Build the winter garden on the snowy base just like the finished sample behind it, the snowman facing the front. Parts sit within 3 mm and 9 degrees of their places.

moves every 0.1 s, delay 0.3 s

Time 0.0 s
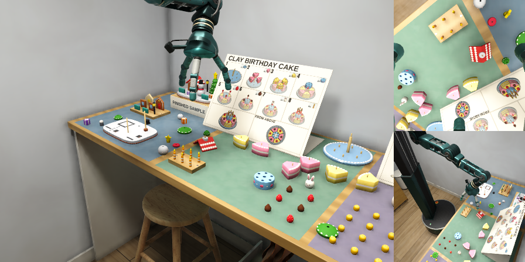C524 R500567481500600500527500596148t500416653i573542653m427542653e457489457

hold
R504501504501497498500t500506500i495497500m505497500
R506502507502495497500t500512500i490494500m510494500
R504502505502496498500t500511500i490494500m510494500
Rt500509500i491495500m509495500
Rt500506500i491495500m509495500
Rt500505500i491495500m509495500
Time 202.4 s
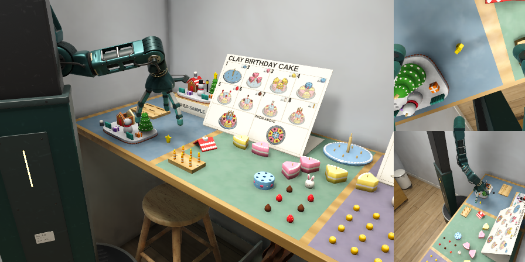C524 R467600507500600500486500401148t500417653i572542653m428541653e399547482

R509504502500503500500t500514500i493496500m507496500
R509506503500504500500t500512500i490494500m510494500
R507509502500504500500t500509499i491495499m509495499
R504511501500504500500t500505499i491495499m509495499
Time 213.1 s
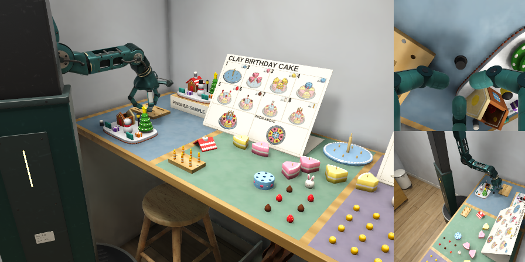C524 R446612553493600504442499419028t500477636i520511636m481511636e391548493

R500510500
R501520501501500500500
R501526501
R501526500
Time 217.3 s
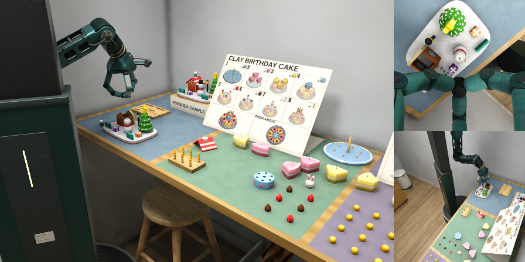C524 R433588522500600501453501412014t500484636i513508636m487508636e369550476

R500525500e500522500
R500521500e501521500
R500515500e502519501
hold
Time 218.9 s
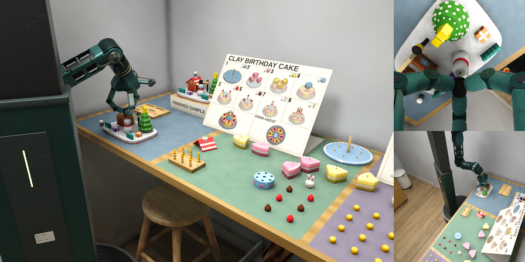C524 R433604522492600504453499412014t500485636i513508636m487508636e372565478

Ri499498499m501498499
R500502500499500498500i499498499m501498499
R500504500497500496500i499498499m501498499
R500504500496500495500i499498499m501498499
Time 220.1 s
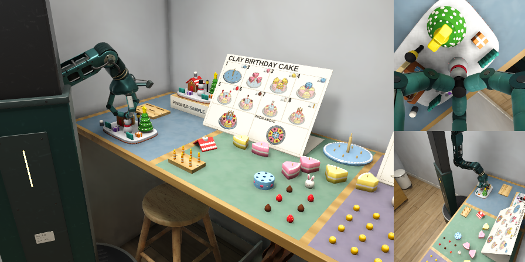C524 R433607522502600497453498412014t500484636i513508636m487508636e369564476

Ri499498499m501498499
R500501500i499498498m501498499
Rt500502499i499498498m501498499
Ri498497498m501497498
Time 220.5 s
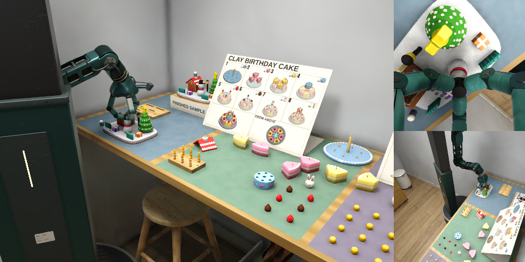C524 R433609522502600497453498412014t500485636i513508636m487508636e368564475

Ri499498499m501498499
Rt500501500i499499500m501499500
Rt500499500i501500500m500500501
Rt500498500m499501500
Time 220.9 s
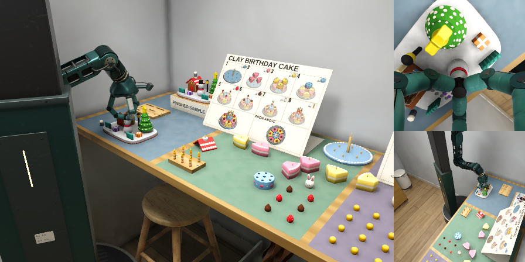C524 R433609522502600497453498412013t500485635i513508636m487507635e368564475

Rt500497500i502501500m498501500
Rt500497500i502501500m497502500
Rt500496500i503502500m496502500
hold
Rt500498500i502501500
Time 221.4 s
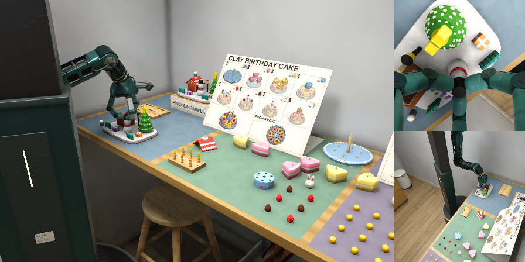C524 R433609522502600497453498412016t500483635i514508636m486508635e368564475

Rt500499501i502501500m499501501
hold
hold
R500490500t500499500i501501500m499501500
R501479500t500499500
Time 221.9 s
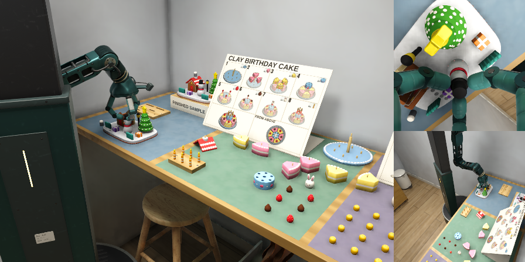C524 R433609522502600496453498412025t500479636i518510636m482510636e368564475

R508470498500501500500
R516465495500502500500
R533467490500505500500
R548474486500507500500
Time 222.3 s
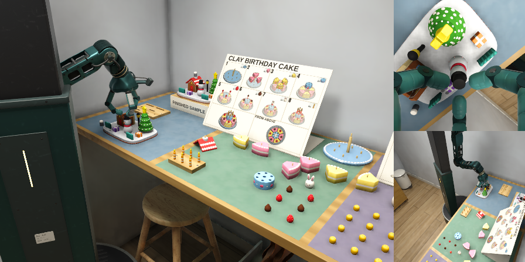C524 R434603522502600497453498412027t500478636i519511636m481511636e369564476

R557483483501506501500
R560491482501505501500
R560496481
R560499481500502500500
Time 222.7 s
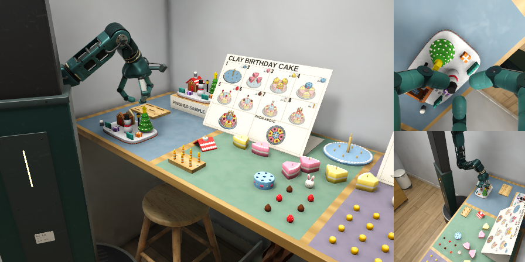C524 R450591517502600497446499416027t500478636i519511636m481511636e382564482

R561502481
R560506482501500500500
R557512483
R553519484501499499500
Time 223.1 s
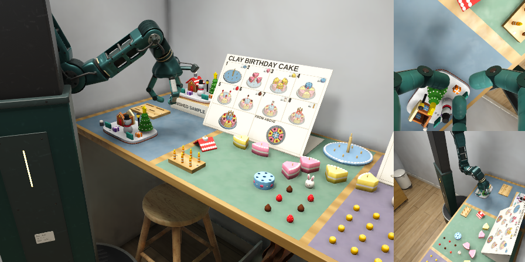C524 R476589509500600498443499418027t500478636i519511636m481511636e404560485

R538527488
R524531493500499499500
R511528497
R503520500500499498500
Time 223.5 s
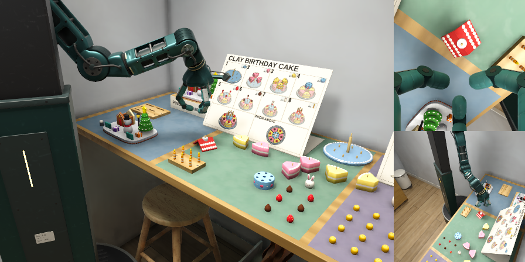C524 R500595502499600500443499418027t500478636i519511636m481511636e424550484

R499511501
hold
hold
hold
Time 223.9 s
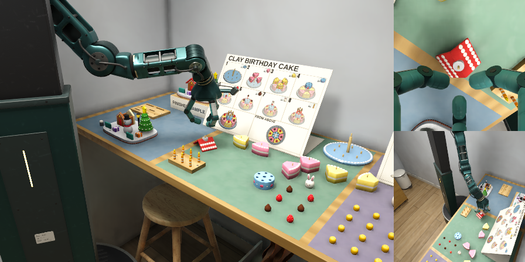C524 R504606501499600500444499417027t500478636i519511636m481511636e429546483

R500510501
R500520501
R500526500
R500525500
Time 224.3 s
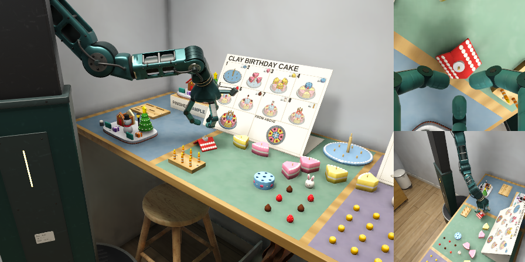C524 R504606501500600500444500417027t500478636i519511636m481511636e428547483

R499521500
R500514500
R500506500
R500501500
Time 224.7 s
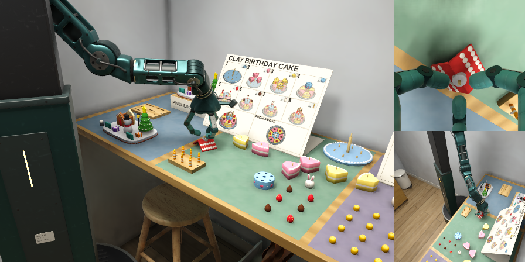C524 R504617501500600500444499417027t500478636i519511636m481511636e429546483

hold
hold
Rt500505500i496497500m504498500
Ri492495500
Rt500505500i496498500m504498500
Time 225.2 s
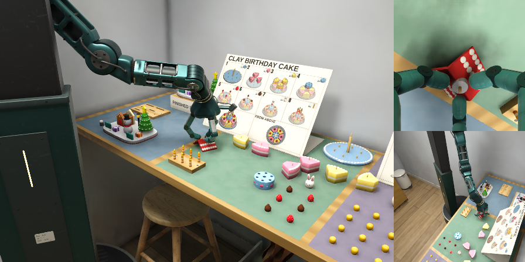C524 R504620501500600500444500417027t500478636i519511636m481511636e430545483

Rt500504500i501500500m504498500
Rm504498500
Rt500504500m504498500
Rt500499500i498499499m501500500
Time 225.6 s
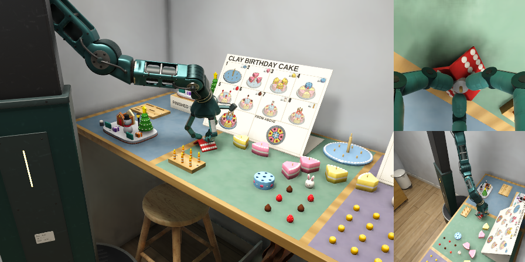C524 R504619501500600500444500417019t500483636i516509637m485509636e430545483

Rt500500499i495497497m502499498
Rt500502497i492495495m505497496
Rt500503498i493496496m504498497
Rt500501499i495497497m503498498
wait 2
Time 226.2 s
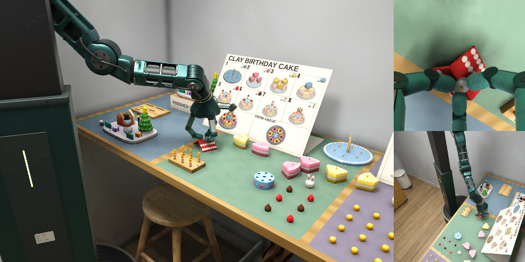C524 R504619501500600500444500417015t500486635i516509636m488507635e430545483

R500491500500501500500
R499480500
R496466502500501500500
R491456505
R481450511500501500500t500502499i494497497m504498497
R469449517
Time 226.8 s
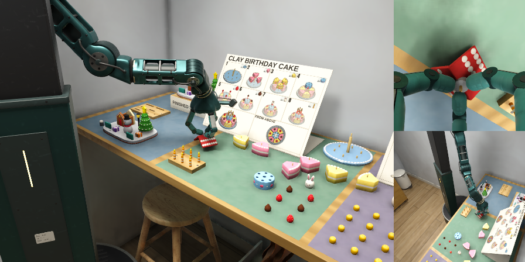C524 R504614501500600500443500418015t500485635i516509636m488507635e429547483

R456457524500499501500t500503498i493496496m505497496
R448468528500497501500
R444480531500495501500
R441488533500494502500
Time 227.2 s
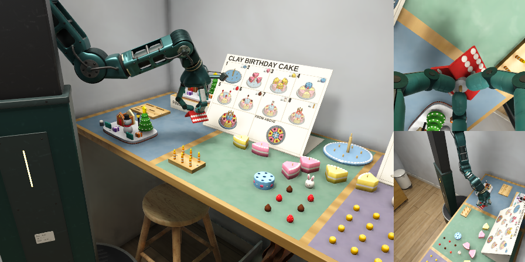C524 R494592506501600500443501418015t500485635i515509636m488507635e421552484

R440495534500493502500
R440498534500492501500
R440501533500490501500
R440504533500488501500
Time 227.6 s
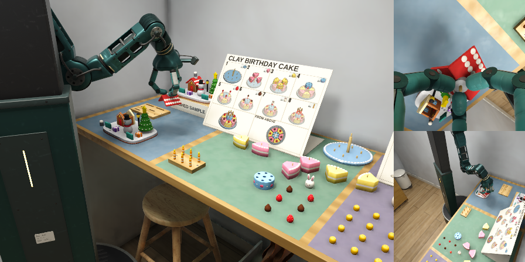C524 R469584520501600500449501414015t500485635i515509636m488507635e407559488

R441511532500486501500
R446519530500486501500
R458527524501489501500
R471533516501492501500
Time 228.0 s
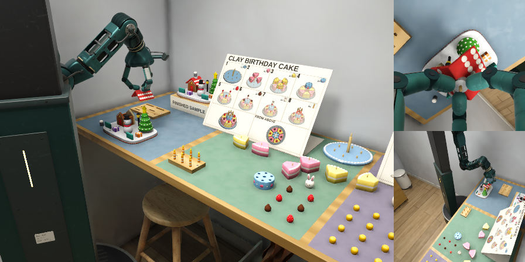C524 R444585534501600500463500407015t500485635i515509636m488507635e391563489

R485530508
R495522503
R500511501
R500504500t500501500i495497497m503498498
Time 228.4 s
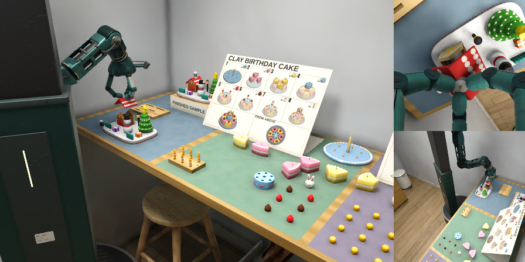C524 R428597542500600499477499403015t500485635i515509636m488507635e380565484

Rm503498498
Rm503498498
Rt500502499m503498498
R499503501502499500500i496498497m503498498
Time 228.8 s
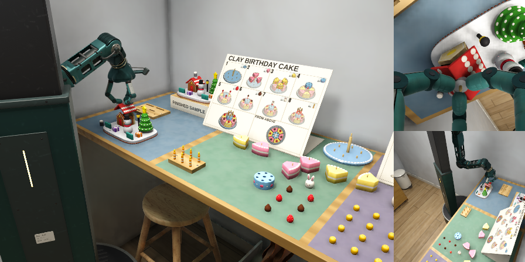C524 R427601543500600500477500403015t500485635i515509636m488507635e378565482

R498507501503498501500m502497498
R499508500m502497498
R500507500m502497498
R500507500t500502498m502497498
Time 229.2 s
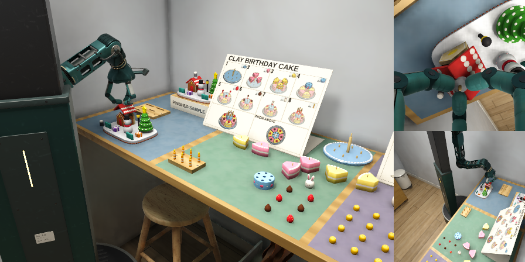C524 R427602543500600502478502402014t500485636i515509636m488507635e378565482

R499507500m502497498
R500508500m502497498
R500508500m502497498
Rm502497498
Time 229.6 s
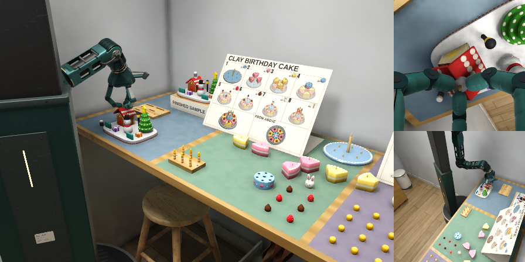C524 R427606543499600503479502402014t500485636i515509636m488507635e377565480

Ri497497498m502497498
Rm502497498
Rm502497498
Rt500502499i497498499m501498499
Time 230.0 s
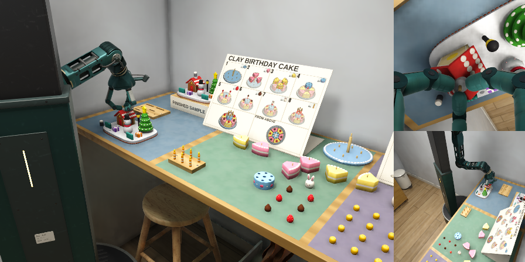C524 R427608543499600503479502402015t500484635i515509636m488507635e376565480

R500501500t500501500i499499500m501499500
Rt500499500i501500500m499500500
Rt500498500i501501500m499501500
Rt500497500i502501500m498501500
Rt500497500i503502500m497502500
Rt500497500i503502500m496502500
Ri502501500
Rt500498500m497502501
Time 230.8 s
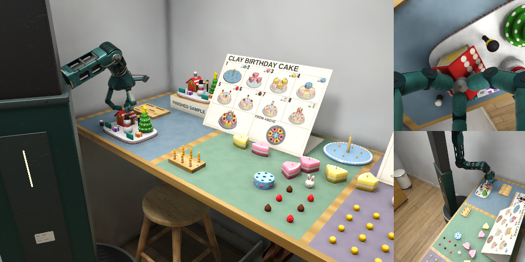C524 R427608543499600503479502402018t500482635i516509636m487508635e376565480

hold
Rt500499501m498501501
Rt500499501
hold
hold
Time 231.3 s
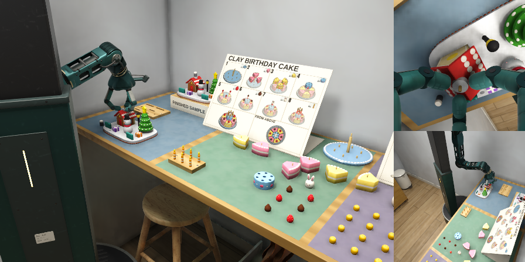C524 R427608543499600503479502402025t500479636i519511636m482510636e376565480

R499488500500499500500
R496478501500496500500
R484479503500484499500
R471486505499472499500
R465492506499465500500
R466498506499462500500
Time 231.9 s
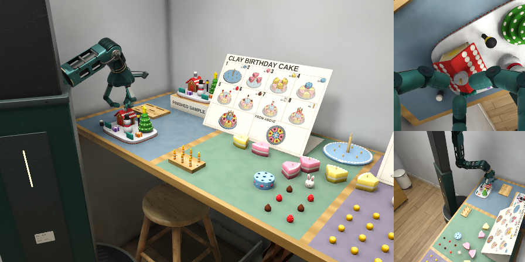C524 R426603543499600503481503402026t500478636i519511636m482511636e377565481

R468505506499461500500
R470511505499462500500
R476518504499466500500
R483523503500473501500
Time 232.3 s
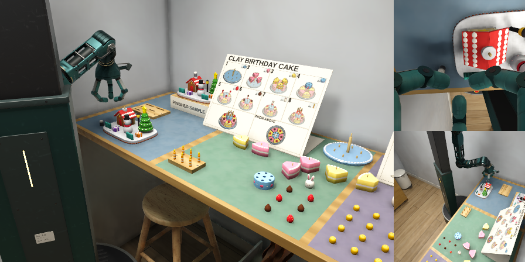C524 R412600545500600501529501404026t500478636i519511636m482511636e377565481

R492522502500483501500
R497518501500492501500
R500510500
R500503499500500500500
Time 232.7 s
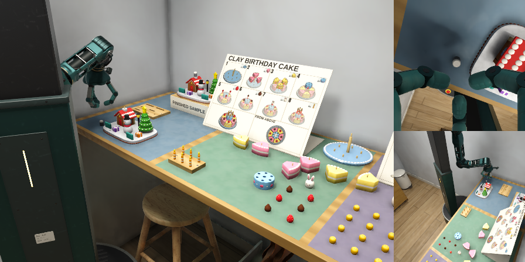C524 R402607547501600500571500430026t500478636i519511636m482511636e377565482

R500500499500500500500
hold
R500502500
R500510500
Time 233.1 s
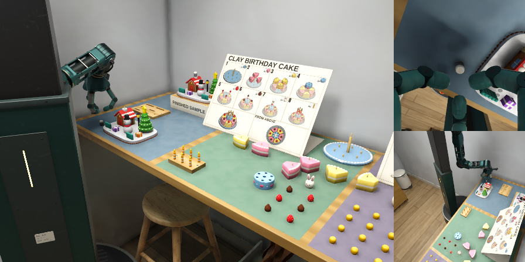C524 R401612547500600500576500435026t500478636i519511636m482511636e377565482

R501519500
R501524500
R500526500
R500521500
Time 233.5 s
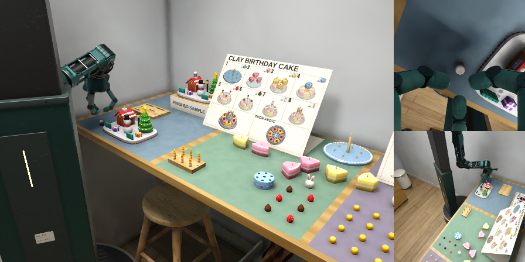C524 R401613547500600500576500435026t500478636i519511636m482511636e377565482

R500514500
R500506500
hold
R500500500
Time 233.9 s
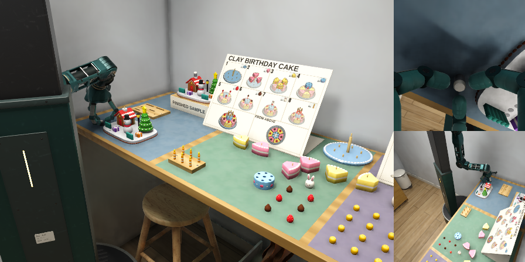C524 R401624547500600500576500435026t500478636i519511636m482511636e377565482

hold
Rt500503500i498499500m502499500
Rt500505500i496498500m504498500
Rt500505500
Rt500504500i496498500m504498500
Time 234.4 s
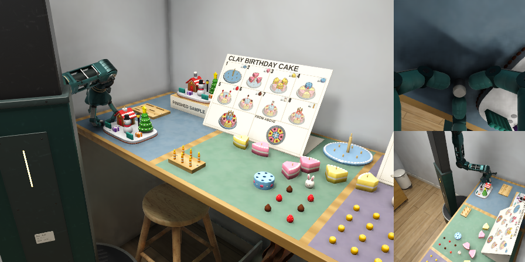C524 R401625547500600500576500435026t500478636i519511636m482511636e377565481

Rt500504500i496498500m504498500
Rt500504500i496498500m504498500
Rt500500499i499499500m501499500
Rt500501498i497499498m503498498
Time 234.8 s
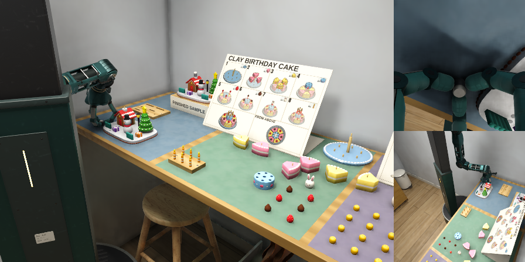C524 R401625547500600500576500435016t500484636i514508636m486508636e377565481

hold
Rt500502499i497498498
hold
hold
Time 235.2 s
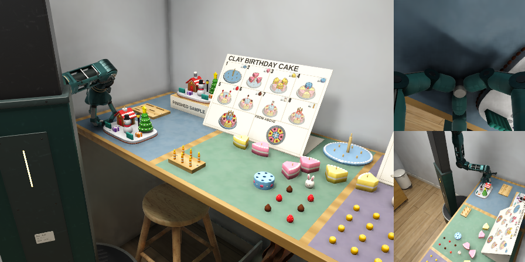C524 R401625547500600500576500435012t500486635i513507636m488507636e377565481

R500487500500501500500
R501472500500502500500
R505457499500507500500
R512448498500511500500m503498498
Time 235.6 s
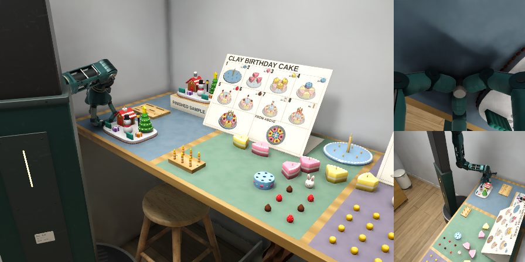C524 R402623547500600500576500435012t500486636i512507636m488507636e377565481

R527451496499514500500
R541462493499516500500
R547480492499514500500
R544494493499510500500
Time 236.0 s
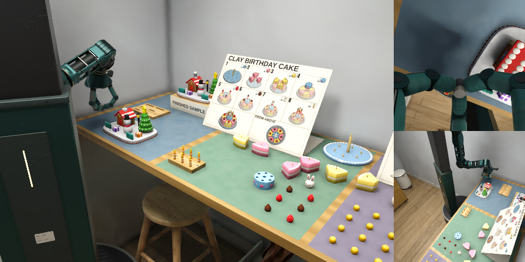C524 R405606547500600501568501427011t500486636i512507636m488507636e377565482

R532504495499505500500
R519507497
R508505498
hold
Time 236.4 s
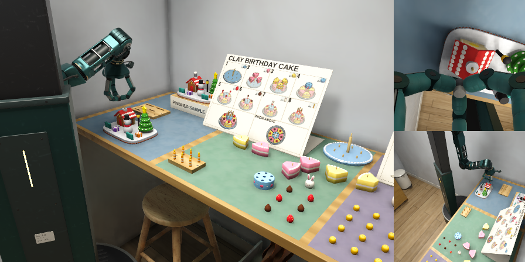C524 R425599543499600500553500415011t500486636i512507636m488507636e387564489

hold
hold
R500506501500500499500
R499511500499500498500
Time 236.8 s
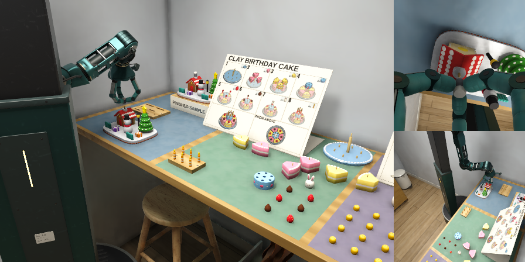C524 R427600543500600500553500415011t500486636i512507636m488507636e388563489

R499510500
R499508500
R500507500
R500506500
R500504500
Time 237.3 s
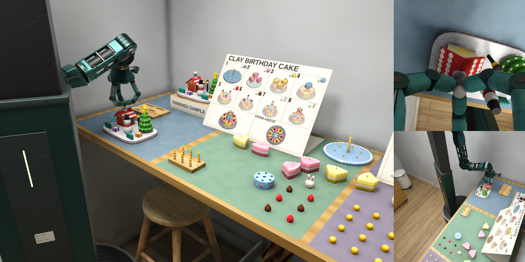C524 R427604543502600499553498415011t500486636i512507636m488507636e386564488

hold
hold
Rt500501500i498498499m502498499
Ri499499500m501499500
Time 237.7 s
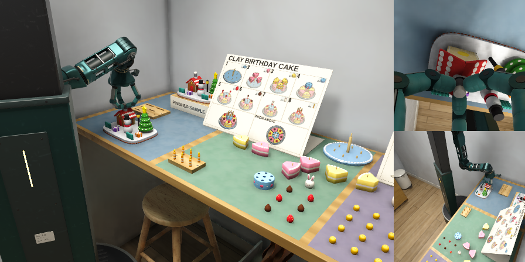C524 R427606543502600499553498415011t500486636i512507636m488507636e386564488

Rt500499500i501500500m499500500
Rt500498500i501501500m499501500
Rt500498500i502501500m498501500
Rt500497500i502501500m498501500
Rt500497500i503502500m497502500
Rt500497500m497502500
Ri502501500
hold
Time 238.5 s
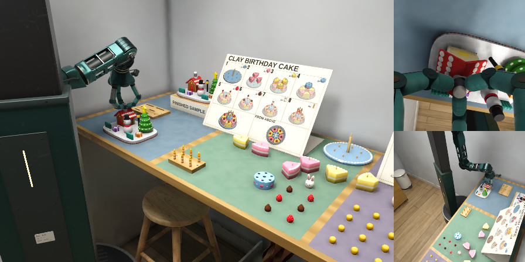C524 R427606543502600499553498415017t500483636i515508636m486508636e386564488

Rt500499500m499501500
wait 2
Ri501500500
hold
R500498500
R500489500
R500478501
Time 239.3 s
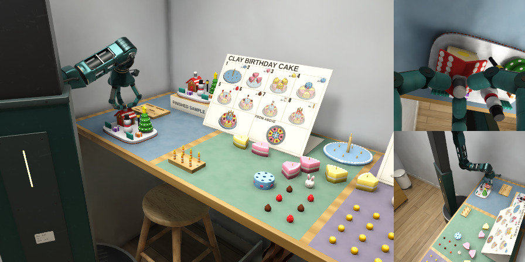C524 R427606543502600499553498415023t500480636i517510636m483510636e386564488

R497464504501501500500
R492455508502501500500
R482453517503501500500
R471460525503501501500
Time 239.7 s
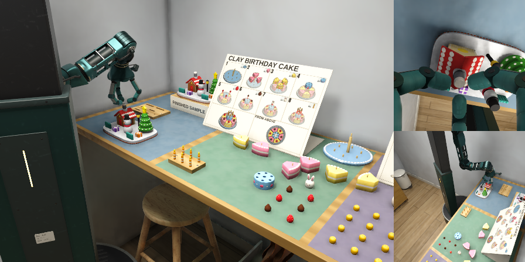C524 R427599543502600499553498415024t500480636i518510636m483510636e387564489

R464473525501501501500
R463486520498500502500
R471495514498499502500
R481499508498498501500
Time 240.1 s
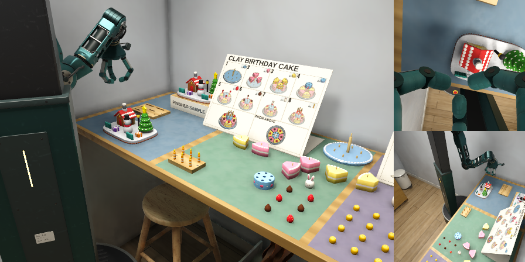C524 R417581551502600503552502415024t500480636i518510636m483510636e390562494

R490500503
hold
hold
hold
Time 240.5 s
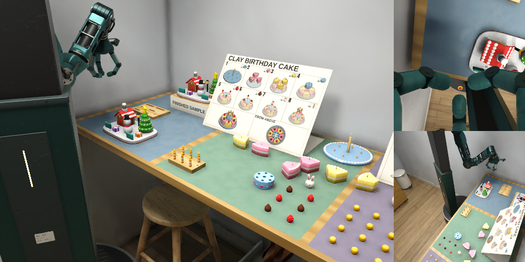C524 R406579557500600500553500415024t500480636i518510636m483510636e388562498

hold
hold
hold
hold
